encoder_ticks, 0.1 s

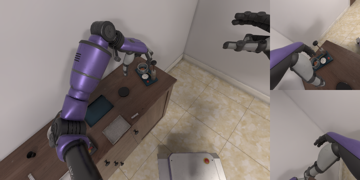R joints 52 33 -51 139 0 -74 138, 724 -35 379, 52 84 -13, 85 -52 2, 152, tips 26 -8 218, 42 168 219, 11 173 219, -17 70 116, -37 68 104. L joints 58 44 -33 92 79 -88 -29, 802 397 109, -3 7 -100, -49 87 8, 147, tips 26 3 218, 41 -168 221, 11 -173 219, -18 -70 116, -37 -68 104. Torso joints 392. Camera 251 346 747, 51 9 -85, -1 -99 -11
2645,2425,1466,3624,2052,1208,3620,152,26,-8,218,42,168,219,11,173,219,-17,70,116,-37,68,104,2709,2550,1668,3092,2943,1046,1714,147,26,3,218,41,-168,221,11,-173,219,-18,-70,116,-37,-68,104,392

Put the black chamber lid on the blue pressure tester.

2660,2406,1440,3607,2065,1193,3599,134,26,2,218,42,156,219,11,161,219,-18,70,116,-37,68,104,2684,2576,1683,3126,2941,1061,1748,135,26,-6,218,41,-162,220,11,-161,219,-18,-70,116,-37,-68,104,393
